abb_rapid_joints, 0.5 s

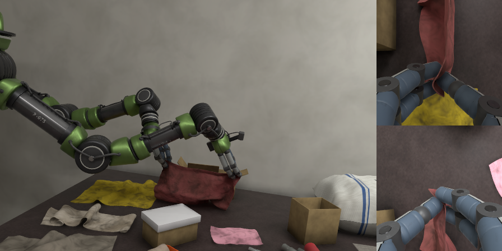R joints 26 48 71 35 -76 104, 788 -504 148, 43 -27 -86, -70 -70 -13, 0, tips 0 -5 147, 12 5 148, -12 7 148. L joints -42 58 54 34 -91 84, 613 -331 148, 38 -22 -90, -70 -70 -12, 0, tips 0 5 147, 12 -6 147, -12 -7 148. Torso joints 346. Camera 80 -1264 444, 55 83 -14, 84 -54 8
T_ROB_R: MoveAbsJ [25.8,47.7,70.9,35.4,-75.6,104.4], vmax, fine, tool0;
T_ROB_R: g_MoveTo 0.0;
T_ROB_R: Set_thumb [0.0,-5.0,146.5];
T_ROB_R: Set_index [11.5,4.8,148.1];
T_ROB_R: Set_middle [-11.5,6.5,147.6];
T_ROB_L: MoveAbsJ [-42.3,58.2,54.5,34.5,-91.1,84.2], vmax, fine, tool0;
T_ROB_L: g_MoveTo 0.0;
T_ROB_L: Set_thumb [0.0,5.4,146.8];
T_ROB_L: Set_index [11.5,-5.9,147.2];
T_ROB_L: Set_middle [-11.5,-6.9,148.1];
Set_torso [346.1];

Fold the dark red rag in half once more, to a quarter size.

T_ROB_R: MoveAbsJ [32.2,41.8,73.6,42.9,-75.0,98.4], vmax, fine, tool0;
T_ROB_R: Set_thumb [0.0,6.8,141.1];
T_ROB_R: Set_index [11.5,-6.0,143.3];
T_ROB_R: Set_middle [-11.5,-2.4,143.9];
T_ROB_L: MoveAbsJ [-48.6,56.5,51.2,28.8,-84.6,85.7], vmax, fine, tool0;
T_ROB_L: g_MoveTo 0.4;
T_ROB_L: Set_thumb [0.0,-7.1,141.2];
T_ROB_L: Set_index [11.5,1.7,143.7];
T_ROB_L: Set_middle [-11.5,3.8,143.8];
